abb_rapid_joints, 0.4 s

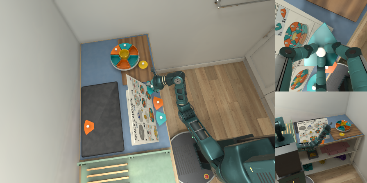R joints 81 61 82 51 -99 136, 295 -559 144, 30 -24 -92, -93 15 -34, 15, tips 0 -16 152, 14 8 152, -14 8 151. Torso joints 501. Base. Camera 425 -155 1117, -2 -37 -93, -97 21 -6
MoveAbsJ [80.7,61.5,82.3,51.1,-98.8,136.4], vmax, fine, tool0;
g_MoveTo 14.9;
Set_thumb [0.0,-15.8,151.9];
Set_index [13.7,7.9,151.6];
Set_middle [-13.6,7.8,151.5];
Set_torso [500.8];
Set_base [0.0,0.0,0.0];

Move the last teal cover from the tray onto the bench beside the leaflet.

MoveAbsJ [84.6,54.8,76.0,52.7,-92.9,123.3], vmax, fine, tool0;
g_MoveTo 0.2;
Set_thumb [0.0,-7.9,148.0];
Set_index [4.8,3.0,146.8];
Set_middle [-4.6,0.9,146.5];
